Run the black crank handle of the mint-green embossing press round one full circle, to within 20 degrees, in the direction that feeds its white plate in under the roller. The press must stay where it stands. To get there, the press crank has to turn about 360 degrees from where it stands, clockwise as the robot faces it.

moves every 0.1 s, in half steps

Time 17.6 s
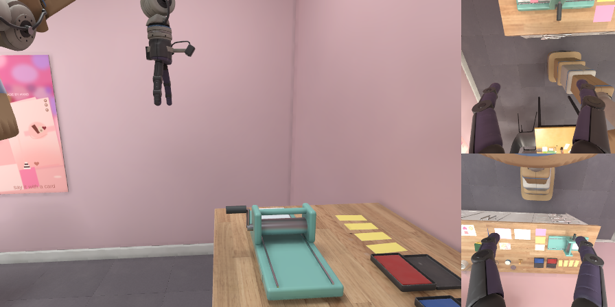C511 R455457325500600500494500600126t500426646i500574647e420395275 L456495421500600500505500400126t500575646i500426647e405409437

R496498496 L496496498
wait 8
L498498500500498498500t500499500i500501500
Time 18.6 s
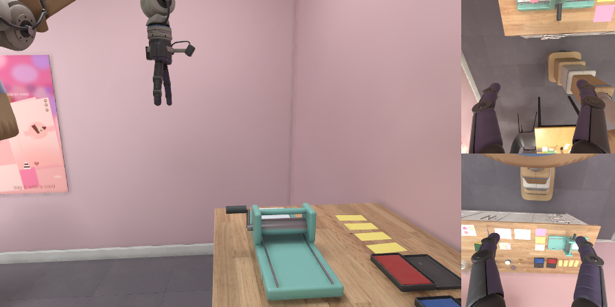C511 R455457325500600500494500600126t500426646i500574647e420395275 L456495422500600500506500400126t500575646i500426647e405409437

L502504516499494492500t500488500i500512500
L508510539498488486500
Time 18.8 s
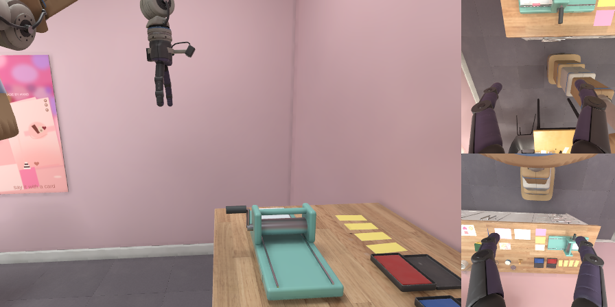C511 R455457325500600500494500600126t500426646i500574647e420395275 L457496423502600500507500400126t500572646i500429647e404410439

L509520561494480479500t500489500i500511500
L510530576493476473500t500493500i500510500
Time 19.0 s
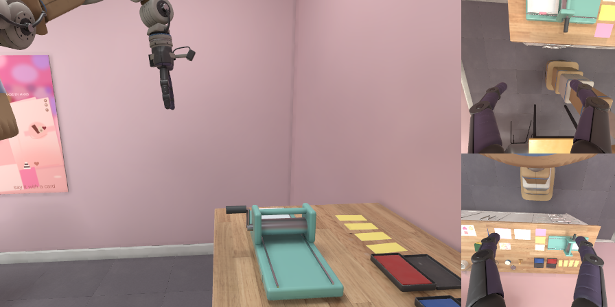C511 R455457325500600500494500600126t500426646i500574647e420395275 L458498429509600498514497401108t500563646i500438647e400415443

L510544578491474471500t500494500i500511500
L508558569491472471500t500495500i500511500e446600552
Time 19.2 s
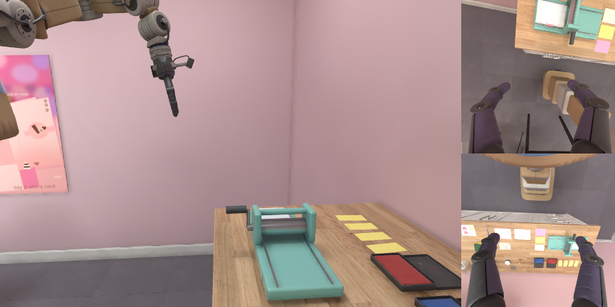C511 R455457325500600500494500600126t500426646i500574647e420395275 L460504440522597495524490404096t500558646i500445647e393424450

L510572551493474475500t500494500i500511500e457596540
L514582534492478477500t500493500i500511497
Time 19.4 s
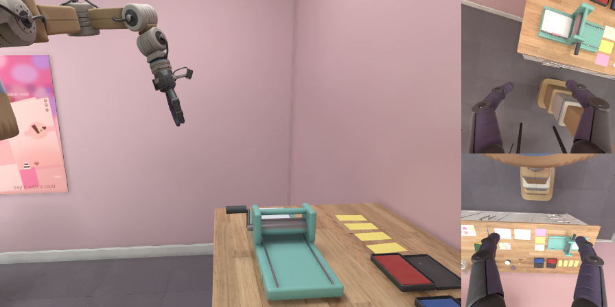C511 R455457325500600500494500600126t500426646i500574647e420395275 L461512445531595494532484407087t500555646i500451647e388434454

L521592510494482479500t500493500i500511493
L530596487494486481500t500492500i500512488
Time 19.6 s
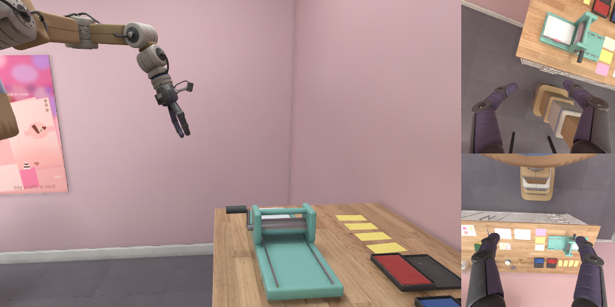C511 R455457325500600500494500600126t500426646i500574647e420395274 L464522446537593494536480409074t500550646i500459643e386443456

L534596464496492485500t500492498i500512486
L540588444499498488500t500492495i500511490
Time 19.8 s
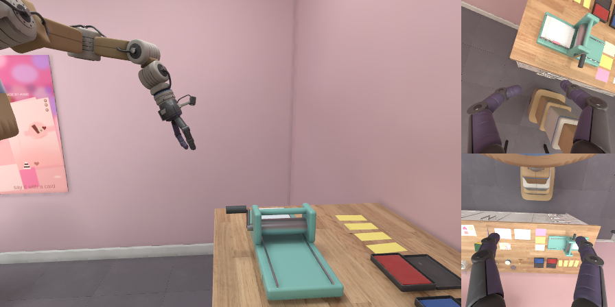C511 R455457325500600500494500600126t500426646i500574647e420395275 L467530443541591493537477410064t500546646i500465636e387451457

L544574430503502488500t500492492i500509495
L545566418505506491500t500491489i500503498e542620483
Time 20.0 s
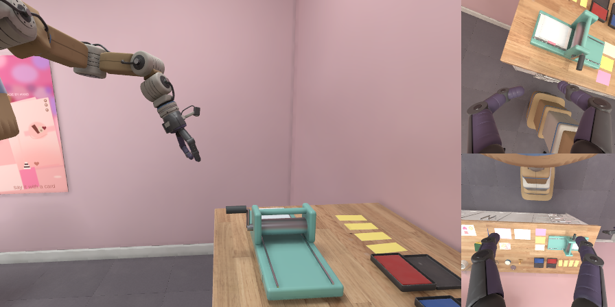C511 R455457325500600500494500600126t500426646i500574647e420395275 L473540434545589493535476409051t500539640i500472631e391464457

L546558411507510491500t500489488i500503499e552610470
L549548407511514491500t500491491
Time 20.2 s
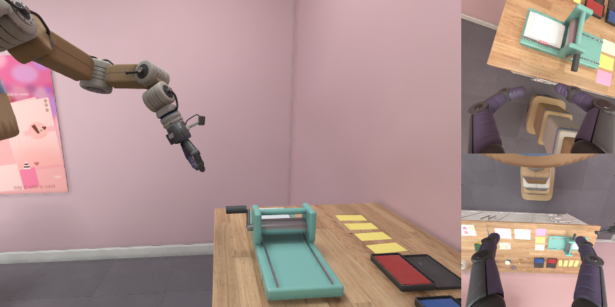C511 R455457325500600500494500600126t500426646i500574647e420395275 L479546425547588494530477407043t500532633i500473630e396475454

L549544405515518490500t500493495
L549538405521522488500t500499503i500505498
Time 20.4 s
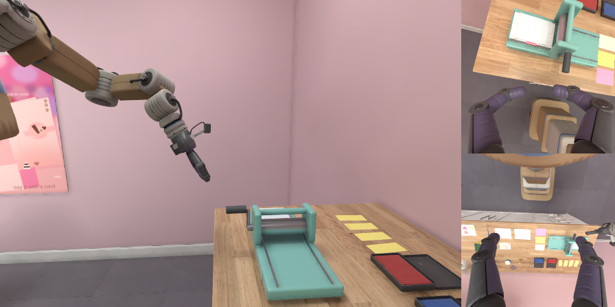C511 R455457325500600500494500600126t500426646i500574647e420395275 L483550418549587495525481405039t500529630i500474630e403485449

L546534413523522489500t500507505i500501500
L543528424523520489500t500501499
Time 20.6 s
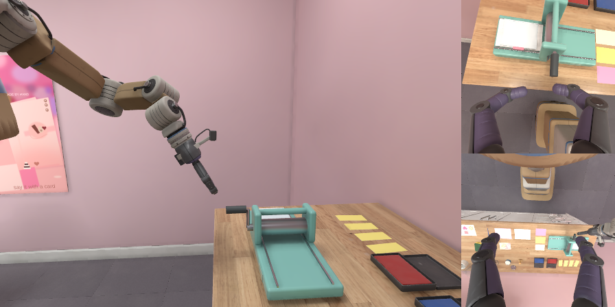C511 R455457325500600500494500600126t500426646i500574647e420395275 L490555407552585499514490402040t500532634i500476630e409492444

L532522443521516488500t500498497i500498501
L523514460517512490500
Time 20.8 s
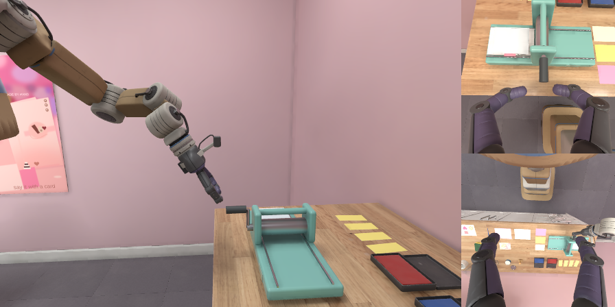C511 R455457325500600500494500600126t500426646i500574647e420395275 L494557402556583502509497400038t500530631i500475630e412497439

L510508479511508493500
L503500490t500497499
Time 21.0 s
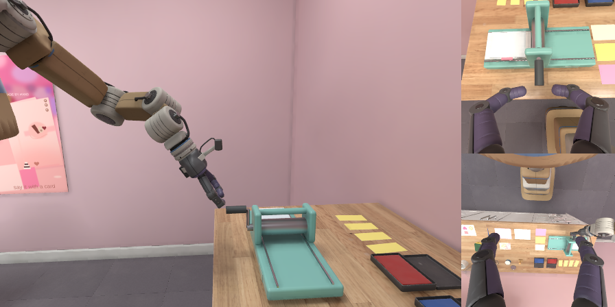C511 R455457325500600500494500600126t500426646i500574647e420395275 L495558401557582504507500400038t500529631i500474630e413498437

hold
hold
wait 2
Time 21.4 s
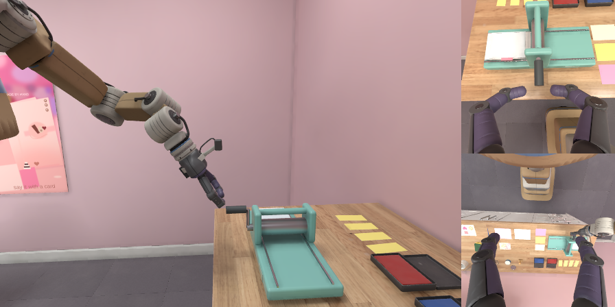C511 R455457325500600500494500600126t500426646i500574647e420395275 L495558401557582504506500400035t500527630i500474630e413499437

hold
L496494496
hold
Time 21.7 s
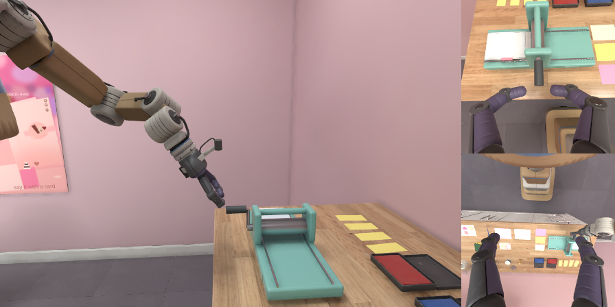C511 R455457325500600500494500600126t500426646i500574647e420395275 L495558401557582504506500400035t500527630i500474630e413498437

L496494496
hold
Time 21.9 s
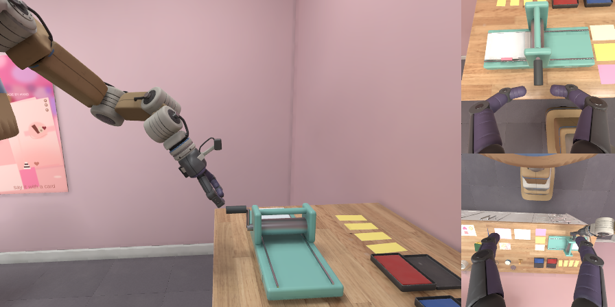C511 R455457325500600500494500600126t500426646i500574647e420395275 L495558400557582503506500400035t500527630i500474630e413498437

hold
L512512499t500496500i500504500e512492499
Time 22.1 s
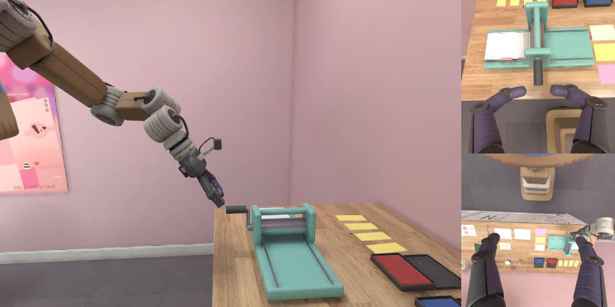C511 R455457325500600500494500600126t500426646i500574647e420395275 L495558400557582503506500400035t500526630i500474630e413498437

L526528499500502500500i500505500e521490496
L532534498e529488493
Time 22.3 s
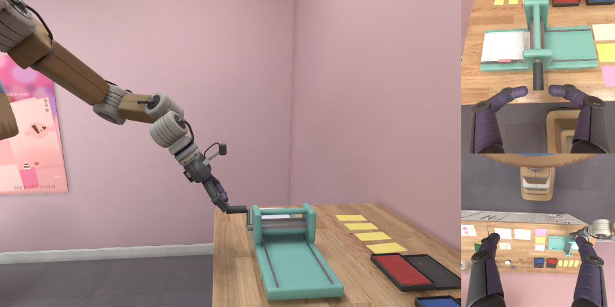C511 R455457325500600500494500600126t500426646i500574647e420395275 L497561400557582503506500400030t500524630i500477630e415497437

L531530493t500497500i500505500e533484492
L518512482e533484492
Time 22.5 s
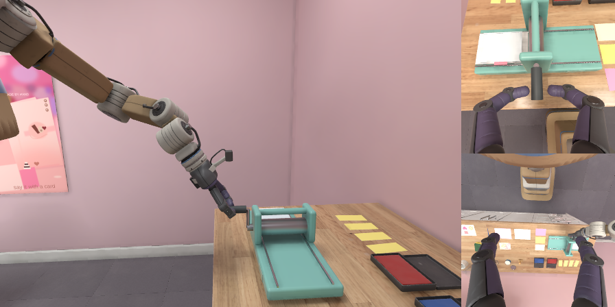C511 R455457325500600500494500600126t500426646i500574647e420395275 L502565400557582503505500400025t500522630i500480630e419496436

L506494466t500498500e532488487
L499494454t500501500e530494483
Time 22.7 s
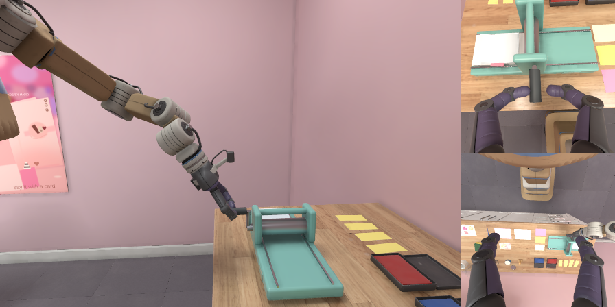C511 R455457325500600500494500600126t500426646i500574647e420395275 L502564396557582503506500400024t500521630i500480631e422495435

L499502452t500497498i500509496e529498477
L499518454t500493496i500516492e527502475
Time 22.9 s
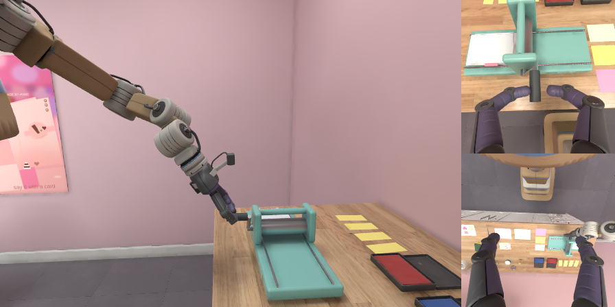C511 R455457325500600500494500600126t500426646i500574647e420395275 L502565393557582503506500400024t500521629i500481631e425494433

L499530456t500491495i500517490e527504473
L498540460t500501502i500495503e525506471
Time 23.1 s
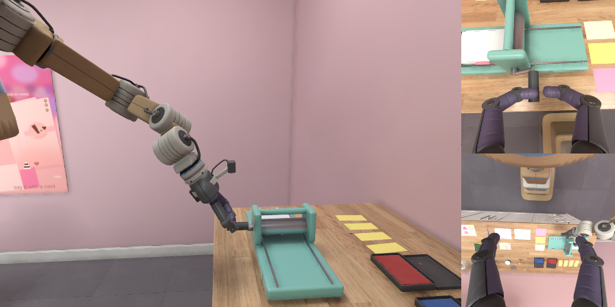C511 R455457325500600500494500600126t500426646i500574647e420395275 L503570387557582503506500400003t500514626i500494623e428495430

L497544470i500487507e521506472
L496542481t500505504i500483509e519504478
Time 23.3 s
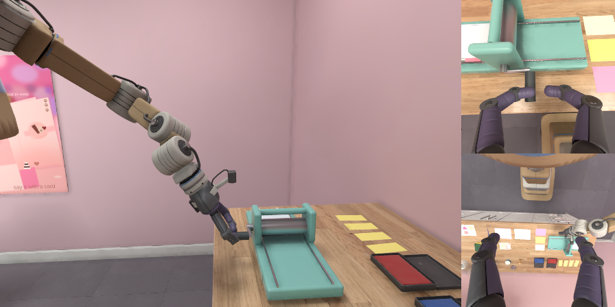C511 R455457325500600500494500600126t500426646i500574647e420395275 L503573385557582503506500400013t500517629i500488628e430495427

L497540494i500486506e516500484
L497532508i500491503e513494491
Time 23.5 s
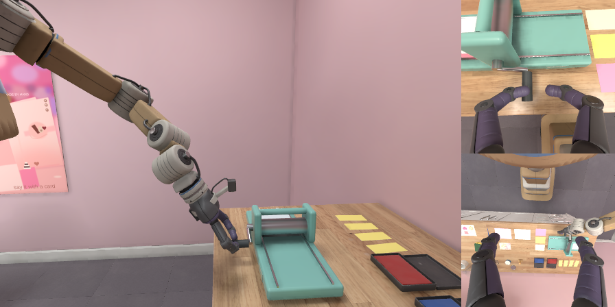C511 R455457325500600500494500600126t500426646i500574647e420395275 L503579384557582503506500400025t500519630i500478632e432496426

L498524518e508490499
L497518528i500498501e508486505
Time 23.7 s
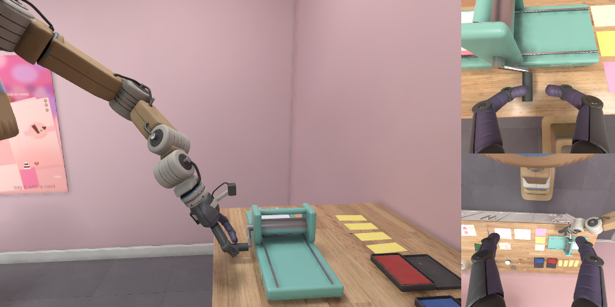C511 R455457325500600500494500600126t500426646i500574647e420395275 L503582387557582503506500400027t500519630i500475633e433495425

L496514534i500500501e505484509
L496514538i500504499e505484509
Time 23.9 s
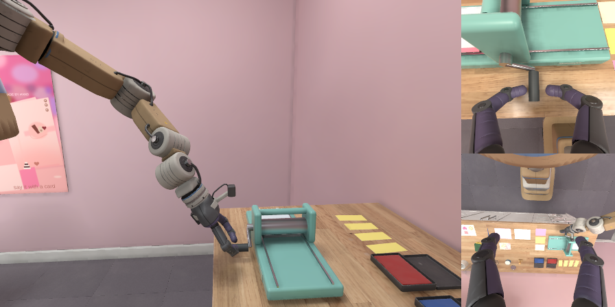C511 R455457325500600500494500600126t500426646i500574647e420395275 L502583390557582503506500400028t500519630i500475633e433493427

L498516540i500506498e503486508
L495520544i500506497e503490506
